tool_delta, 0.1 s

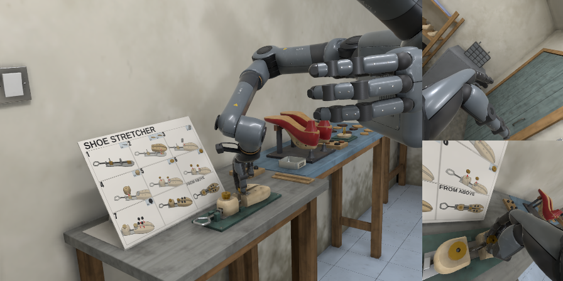R 67 400 1128, -1 100 1, -9 -1 100, 16, tips 14 33 123, 25 65 124, 6 67 124, -13 41 57. L 143 36 474, -89 5 45, 45 -1 89, 96, tips 17 13 122, 29 -106 123, 6 -107 125, -18 -107 121. Base. Camera 465, -1 22 98, 100 6 0

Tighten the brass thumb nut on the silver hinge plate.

R499500499500501529485t507535483i499483494m500483493r500502499 L500500500m500500500 B500500500
